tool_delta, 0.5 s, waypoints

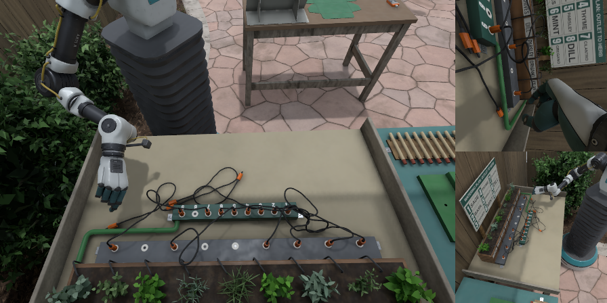R -376 646 265, -46 70 -54, 57 -23 -79, 15, tips 15 26 124, 15 68 125, 6 43 74, -10 40 66, -21 40 60. Base. Camera 758, -4 83 56, 100 4 0

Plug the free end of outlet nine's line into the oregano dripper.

R554499543514510528499t500500500i500500500m500500500r500500500l500500500 B500500500
